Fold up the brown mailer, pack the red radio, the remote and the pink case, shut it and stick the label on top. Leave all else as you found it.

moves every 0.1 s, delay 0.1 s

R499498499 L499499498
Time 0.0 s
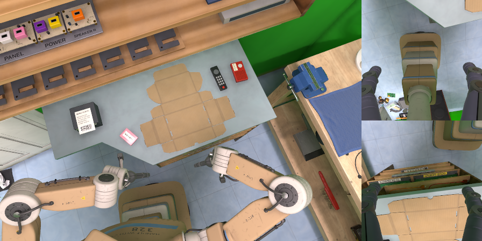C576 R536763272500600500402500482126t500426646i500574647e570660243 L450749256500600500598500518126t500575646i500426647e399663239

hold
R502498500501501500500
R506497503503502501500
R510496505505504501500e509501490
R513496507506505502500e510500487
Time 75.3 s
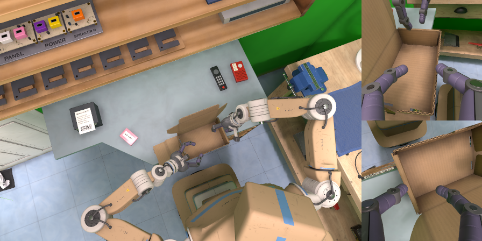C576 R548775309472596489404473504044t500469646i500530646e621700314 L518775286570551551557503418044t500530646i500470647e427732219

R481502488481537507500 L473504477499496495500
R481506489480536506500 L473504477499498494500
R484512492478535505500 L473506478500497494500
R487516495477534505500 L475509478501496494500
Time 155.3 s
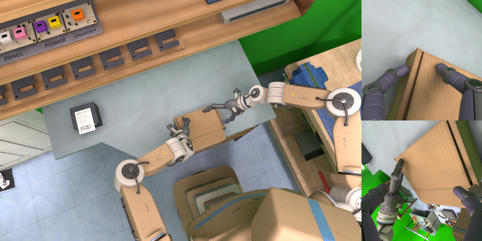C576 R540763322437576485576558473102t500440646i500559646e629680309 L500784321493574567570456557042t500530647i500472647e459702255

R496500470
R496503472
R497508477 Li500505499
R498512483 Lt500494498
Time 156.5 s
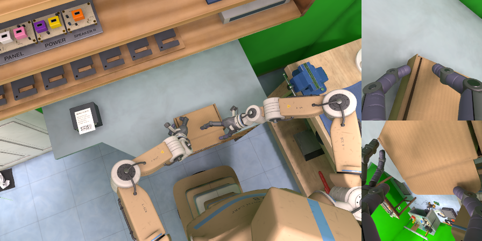C576 R538770306437576485577558473102t500440646i500559646e629684309 L498778321493575566570457557036t500526645i500474646e457699254

L507486511498515500500
Ri500501500 L510492513498517500500
L512495514498518500500
Ri500502501 L514497513498519500500
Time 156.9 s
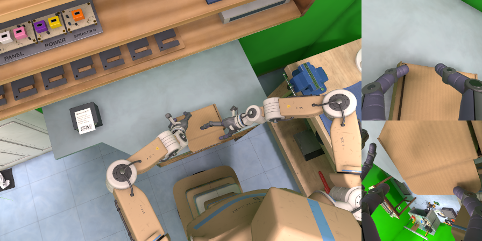C576 R538770306437576485577558473102t500440646i500559646e629684309 L502774326508577563582459540041t500529646i500472647e455693254

L514498513499519500500
L513499513500518499500
L513499512501518499500
L514500512501519499500
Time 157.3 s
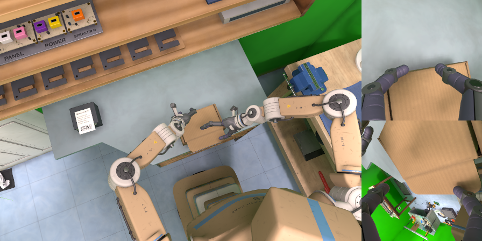C576 R538770306437576485577558473103t500440646i500559647e629684309 L508774333525578557590459516041t500529646i500472647e457692256

Ri500502499 L515502511502518499500
L515504509502518498500
L513505505502516498500
L512506503503514498500
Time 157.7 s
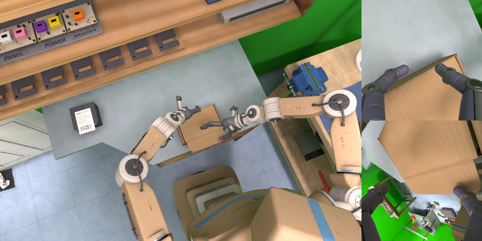C576 R538770306437576485577558473103t500440646i500560647e629684309 L515776338542576550590457490041t500529646i500472647e462694258

L510506501502508499500
Ri500501499 L508505500501503500500
L505502499
hold
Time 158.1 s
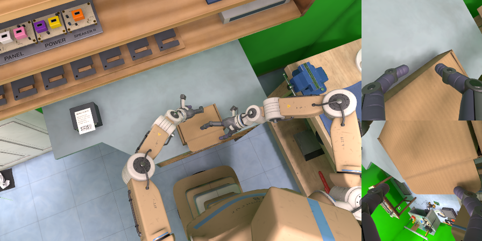C576 R538770306437576484577558473104t500440646i500560646e629684309 L520779339548575546588457479041t500529646i500472647e467698260

Ri500500501
hold
Ri500499500
Ri500499500
R500499499
L499498497
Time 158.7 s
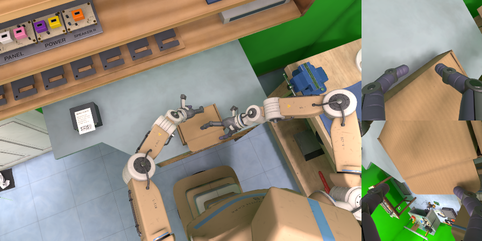C576 R538770306437576484577558473103t500440646i500559647e629684309 L520779339548575547588457480041t500529646i500472647e468698260

hold
hold
Ri500501500
hold
L501500498
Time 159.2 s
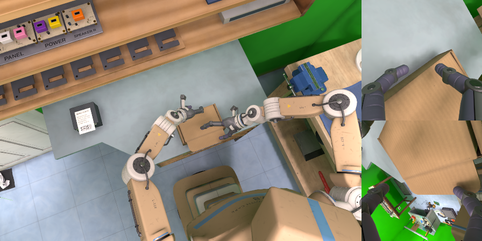C576 R538770306437576484576558473103t500440646i500559647e629684309 L519779339548575547588457480041t500529646i500472647e467698260

L502503497
L502505496
L503506495
L503507495
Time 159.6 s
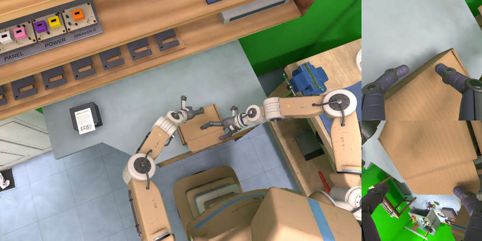C576 R538770306437576484576558473103t500440646i500559647e629684309 L520781338548575547588457480041t500529646i500472647e467699259

L503507494500499500500
L503506494
L502504495
R498496498 L501501496
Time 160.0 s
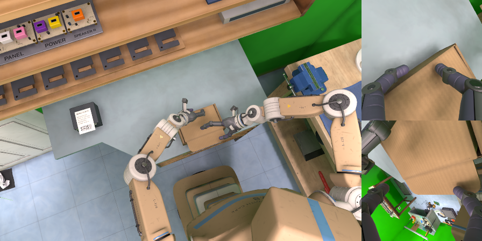C576 R538770306437576485577558473103t500440646i500559647e629684309 L521784336547575547588457481041t500529646i500472647e468701259

R495490496i500502499
R489488494i500501500
R481491491i500499500 L500500497t500500501
R476495489i500499500
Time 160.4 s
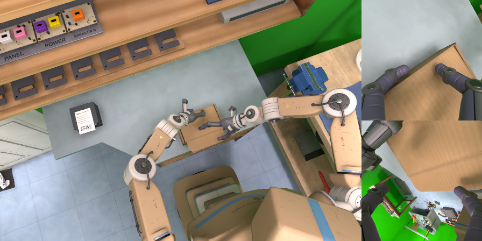C576 R535767304437576485576558473104t500440646i500560646e628683309 L522784336547574547588457481041t500529646i500472647e468701259

R474498488500499500500
R480502490
R489506494
R495506497
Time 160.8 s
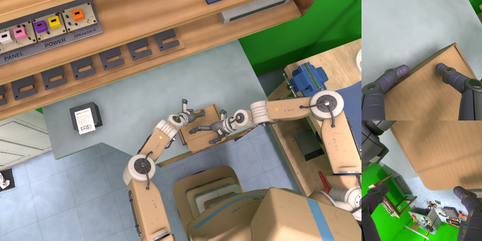C576 R525767300437576484577558473103t500440646i500559646e618684309 L521784336547574547588456481042t500530647i500472647e468701259

R499502498
hold
Lt500500499
hold
R500506499
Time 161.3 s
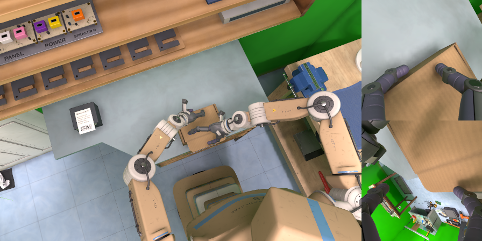C576 R524768300437576484577558473103t500440646i500559646e617685309 L521784336547574547588456481042t500530646i500472647e467701259

R500519500 Lt500499500
R500526501e490518498
R500527501 L501499499500500500500
R500526499
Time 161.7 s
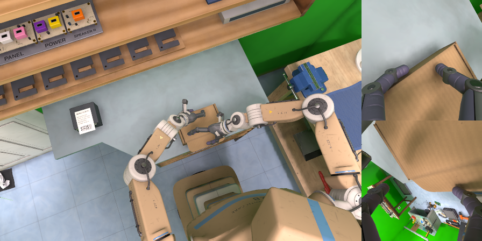C576 R524776301437576483577558473100t500440646i500557646e615690308 L522784336547574547588456481042t500530646i500472647e468701259

R501525496i500505500
R502519496 L499499501495493497500
R501510499i500506500 L498497505487481490500
R500500502t500502500i500501500 L497496508481473489500
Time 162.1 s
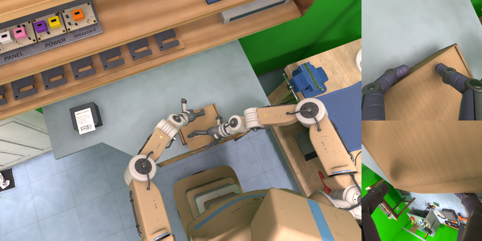C576 R525786299437576483577558473104t500440646i500560646e613697307 L521784337547575547587452491041t500529646i500471647e468702259

R500492504501499502500i500498501 L497498509479471495500
R501486507500499504500t500503500i500495501 L499502506483477502500
R501482509500500505500t500508501i500485503 L501505501490490508500
R499480511500500504500t500512501i500477503 L501507496496502510500
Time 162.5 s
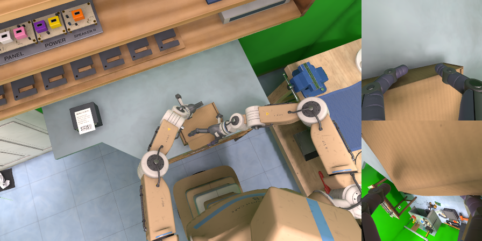C576 R525783301435574483575560473106t500443646i500565645e615696307 L519785341535585540580451534042t500529646i500470647e479702262

R497480512499500502500t500515500i500470502 L501507492501511508500
R495481511499501501500t500508500i500478502 L500506491502512504500
R496483510498501501500t500506500i500481500
R498486509500501501500t500503500i500490500 L499502495500501501500
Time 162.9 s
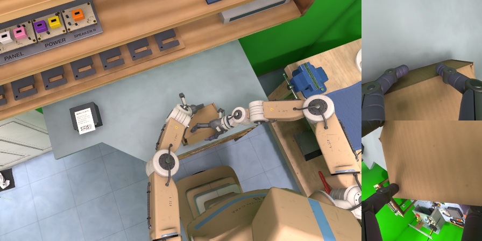C576 R524776306433572482573561470075t500455647i500546648e617693308 L519788339531588536588459523043t500530646i500471647e486701263

R498490508505499501500t500506500i500489500
R497494506509496499500t500511499i500482497
R496498504512495497500t500515498i500484497
R495501502514495492500t500514498i500487498
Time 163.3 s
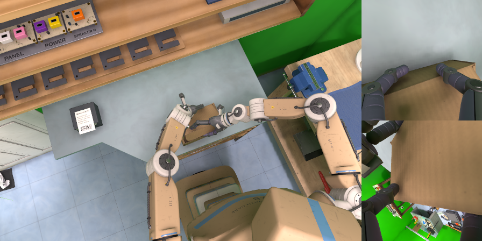C576 R523773309433573486574563477068t500457646i500541647e617690308 L518788340531588536588459523043t500531646i500471647e486701263

R495503498514495486500t500510499i500492499 Lt500498500
R497506495512497481500i500489499
R498506494509502480500t500514499i500479496 L501501495
R498504493506506480500t500505500i500489498 Lt500498500
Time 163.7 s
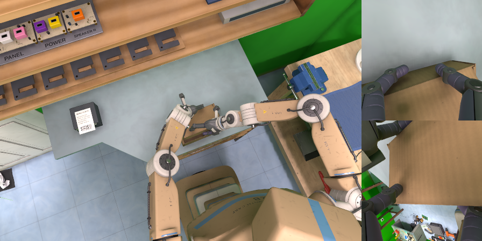C576 R522775308447585498584553489059t500463645i500539647e608684307 L519788339531588536588460523042t500530646i500471647e486702263

R499504492502509480500t500499501i500498500
R500506491498511483500t500496501i500502500 L493495495t500495500i500505500
R502508491495512489500t500494501i500505500 L480486493t500495500
R503510491495510494500t500491500i500509500 L470479490t500495500i500505500
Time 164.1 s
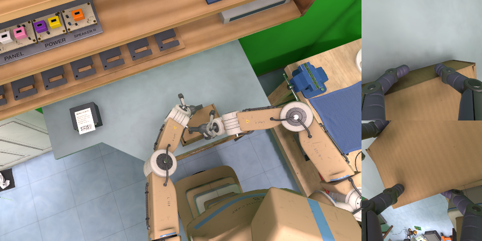C576 R522778305469595504592531476056t500463646i500536646e592680300 L516787338531588536589460523037t500527646i500473647e484701263

R503511493496506498500t500491500i500510500 L468478486t500498500i500502500
R501511494497501498500t500490500i500509500 L469479482t500494499i500509498
R499510496499498497500t500492500 L470481480t500498500i500503500
R499509496501497497500t500493500 L470483479t500494498i500508498
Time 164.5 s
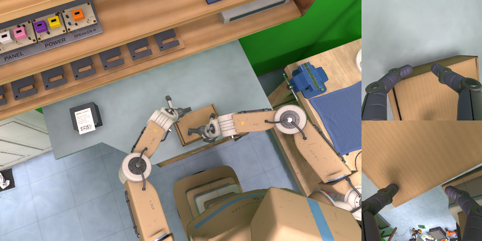C576 R523783303473596500591525469076t500453646i500546646e589684299 L502778332530588536589460523025t500522646i500480646e465693260

R500507497 L470483478t500501500i500498501
L473485480
R501501499t500499501e499506499 L479488485
Re499508500 L486492490t500501501
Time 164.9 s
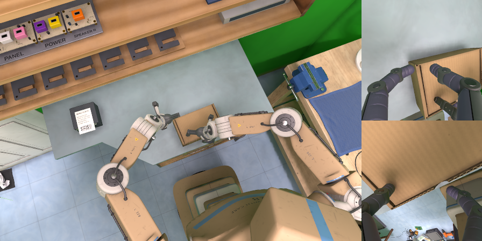C576 R523785303475597501593524471082t500449645i500548646e586686297 L489772324531588537589460523025t500521645i500480646e450686252

Rt500500501 L494495495
hold
Rt500502500
hold
Rt500502500
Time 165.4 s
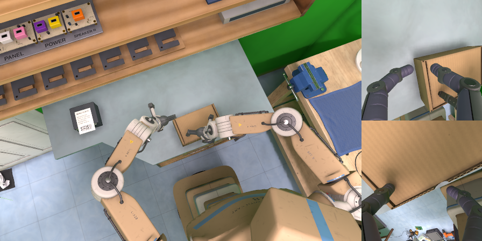C576 R523785303474597501592525471082t500449646i500548646e587687298 L487770322531588536589460523026t500522646i500479647e447685249

Rt500503500
Rt500503501 L503499500
hold
Rt500503501
Rt500504500
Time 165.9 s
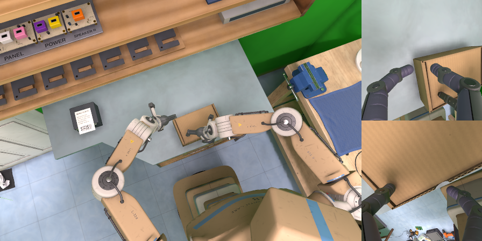C576 R522785303474597501592525471082t500450646i500548646e587687298 L487771323531588536589460523026t500522646i500479647e447685249

hold
Rt500508500i500494500 L499498498
R503497499t500513500i500487500 L487499495
R503494499 L473500492501498500500
R504490499i500488500 L461501488502489499500
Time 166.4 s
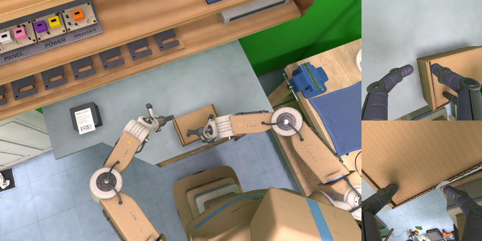C576 R523784303475597501592525471067t500457646i500540646e587687298 L483771321531588536589460523026t500522646i500479647e446685248

R506486499499502499500t500511500i500488500 L452502485504478498500
R508486500496512501500t500511500i500488500 L449502484506472497500
R510487501492524503500t500512500i500488500 L449502484508469496500
R513490502489531503500t500511500i500495500 L450502485509468494500
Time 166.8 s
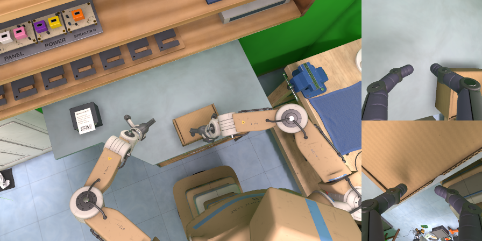C576 R525780303474597500588524458040t500471646i500527646e590684299 L461772316519584551575454548026t500522646i500479647e434687235

R513491502488533503500t500505500i500495500 L450502486511469492500
R513492502486535502500t500501500i500498500 L449503486512470491500
R513493501486534502500t500504498i500492498 L450503486513471491500
R514494501486534502500t500501500i500499500e521507507 L449502486515472490500
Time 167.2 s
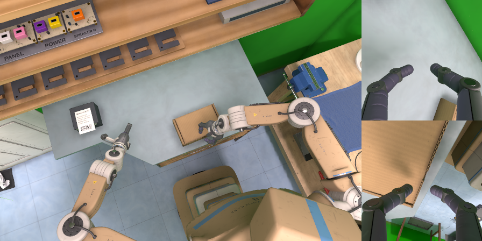C576 R530776304469595496553514417027t500477646i500521646e600687304 L437774310500573569540437567026t500522646i500479647e425694216

R515495502486534502500t500506499i500493498e521507506 L450502485516474489500
R515496502485535501500t500498501i500502501 L449503485518474488500
R514497502484533501500t500499501 L451503486518476488500
R515497503483534501500 L454502486515482490500
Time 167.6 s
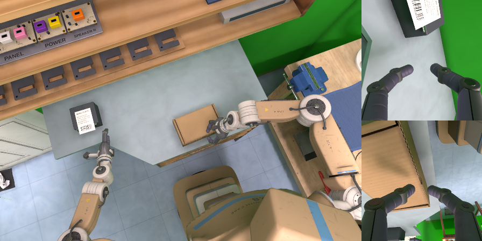C576 R535774305464593493504494400020t500480646i500517646e611690307 L414775304481556581500418557026t500522646i500479647e423700203

R515497502484533501500 L463501490510489494500
R515497502483533500500 L470501492505494497500
R515497503482532500500 L478500493
R515497504482533499500 L487498496
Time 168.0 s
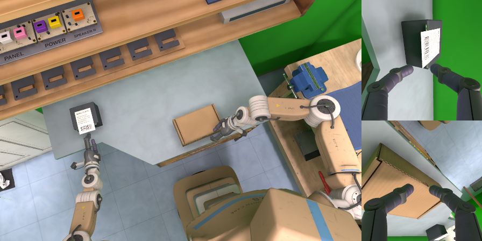C576 R541773306459590489456470416024t500479646i500519646e621696308 L397776300473548584485412545026t500522646i500479647e423704200

R514498504482533499500
R513498505481533499500
R513497507481531499500e513505499
R512497509480531498500 Le500500505
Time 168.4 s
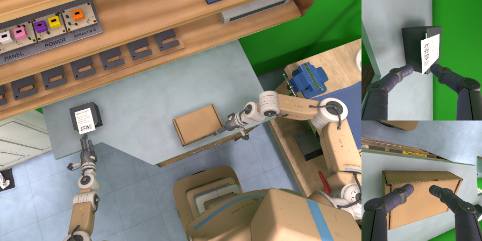C576 R546773309454588486422453458024t500479646i500519646e630701307 L395776299473548584485412545026t500522646i500479647e423704200

R510497509479531498500
R508497510479531498500 L501498499
R506497512479531497500
R505498513479531496500
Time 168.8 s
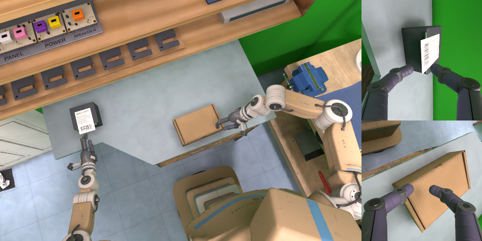C576 R550772313449584482414451514024t500479646i500519646e635703306 L395776299473548584485412545026t500522646i500479647e423704200

R503498513478530497500
R500497513478530497500
R499497512478529496500
R498498511477529496500
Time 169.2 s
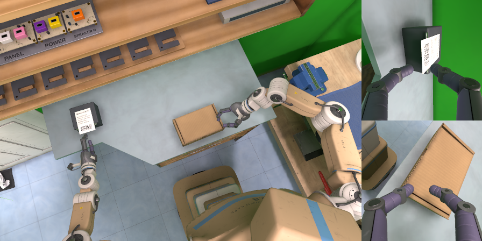C576 R550771320445580478430470565024t500479646i500519646e634706306 L395776299473548584485412545026t500522646i500479647e423704200

R498498512478528495500
R497497512483521496500
R497497511489513498500
R497498510495506499500
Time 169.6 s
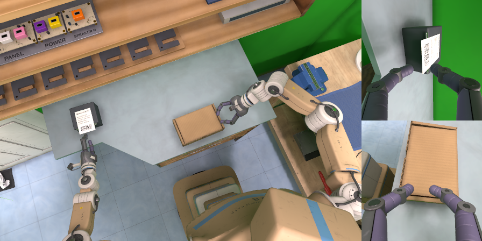C576 R548770325441577475458497591024t500479646i500519646e629707306 L395776299473548584485412545026t500522646i500479647e423704200

R497498508499502500500
R498498506
R499498505
hold
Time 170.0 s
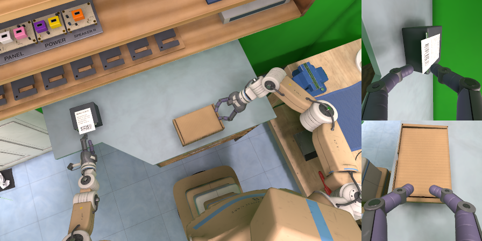C576 R546770329441576475461500592024t500479646i500519646e624705306 L395776299473548584485412545026t500522646i500479647e423704200

hold
hold
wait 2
R502498497
R503498497
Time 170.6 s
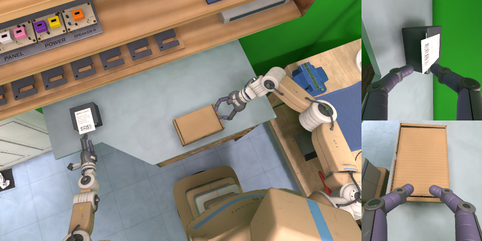C576 R546770330441577475461500592024t500479646i500519646e622704307 L395776299473548584485412545026t500522646i500479647e423704200

hold
hold
hold
L499503505502500501500
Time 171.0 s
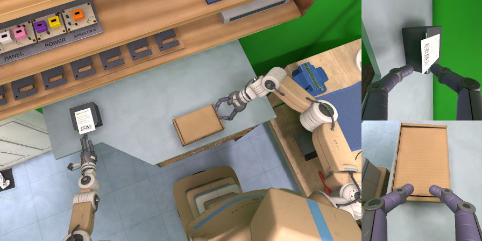C576 R547770329441577475461500592024t500479646i500519646e623704307 L395776299473548584485412545026t500522646i500479647e423704200

L497507512503500501500
L495509518503500501500
L494508521504500502500
L495504519
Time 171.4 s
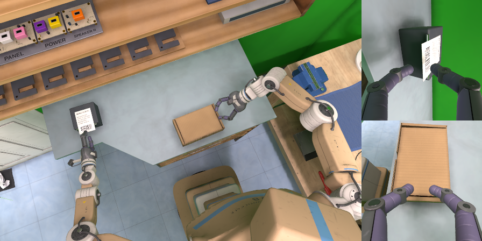C576 R547770329441577475461500592024t500479646i500519646e623704307 L392780306473544586487410542026t500522646i500479647e426709206

L497501513502500501500
L499498506
L501498501
hold
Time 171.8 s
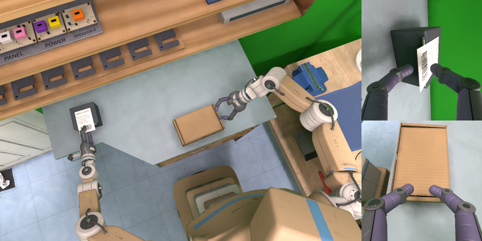C576 R547770329441577475461500592024t500479646i500519646e623704307 L391781311473541587488409539026t500522646i500479647e429714212

Lt500494500i500505500
hold
Lt500494500i500505500
Lt500494500i500505500
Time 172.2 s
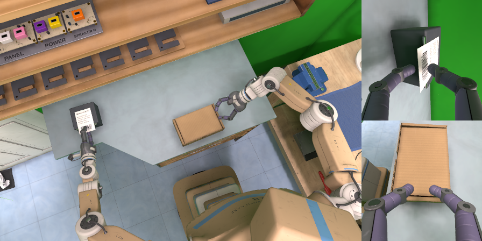C576 R547770329441577475461500592024t500479646i500519646e623704307 L391782311473541587488409539017t500517646i500483647e430714213

Lt500495500i500505500
Lt500494500i500505500
Lt500494500i500505500
Lt500494500i500505500
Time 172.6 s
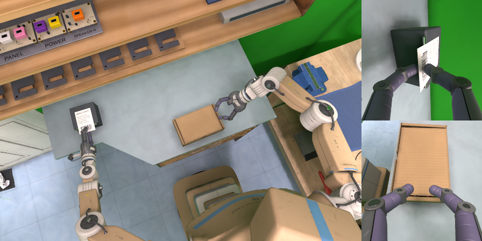C576 R547770329441577475461500592024t500479646i500519646e623704307 L391782311473541587488409539006t500510646i500488647e430714213

Lt500499500i500505500
Li500505500
Lt500495498i500504498
Lt500489496i500510495
Lt500485493i500516491
Lt500485493i500517491
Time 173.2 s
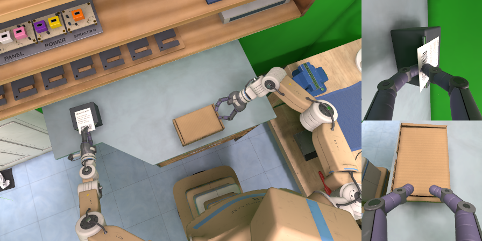C576 R547770329441577475461500592024t500479646i500519646e623704307 L391781311473541587488409539000t500507647i500493646e430714213

Li500518491
L502498497
L504496491
L506494483
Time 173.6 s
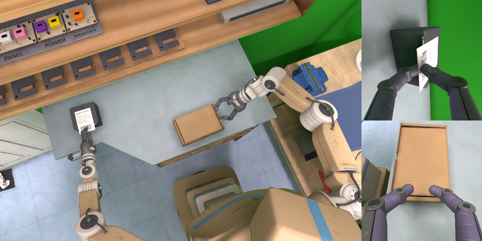C576 R547770330441577475461500592024t500479646i500519646e623704307 L391781311473541587488409539000t500506646i500494646e430714213

L509491473
L510484470
L510477473501500500500t500485493
L510471475i500516492
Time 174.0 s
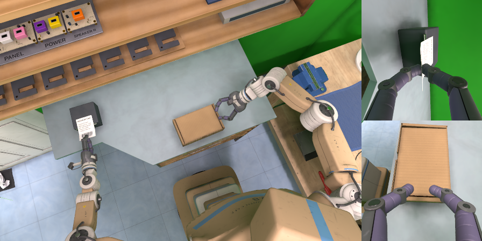C576 R547770329441577475461500592024t500479646i500519646e623704307 L394776300472541587488409539000t500506646i500495646e425708202

L508466480
L508465485
L518474494
L531485503500502500500
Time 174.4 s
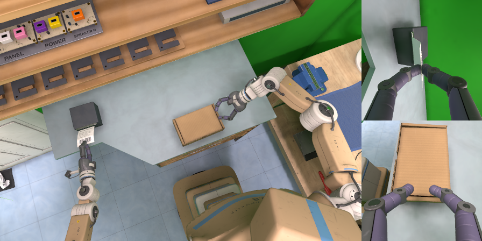C576 R547770329441577475461500592024t500479646i500519646e623704307 L398763292472541587488409539000t500506646i500494646e422698189

L543490509498507500500
L551490511497513500500
L555489511497519499500
L556489511496524499500e499494506
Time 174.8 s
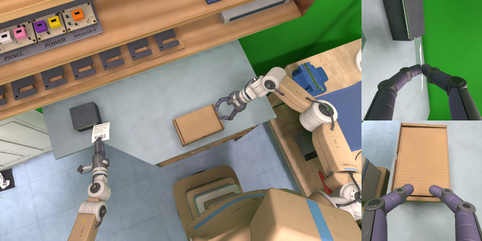C576 R547770329441577475461500592024t500479646i500519646e623704307 L418759296484544589493410543000t500506646i500494646e421696188

L554490510496525499500e499495512
L554490510497525499500e499496516
L555491511498526499500
L556493512499526499500
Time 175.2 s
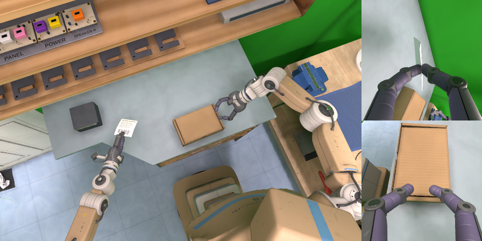C576 R547770329441577475461500592024t500479646i500519646e623704307 L442756301517548586509412547000t500505646i500494646e421694191

L556496512500526499500
L555500512501526498500
L554504512502525497500
L555507512502525497500
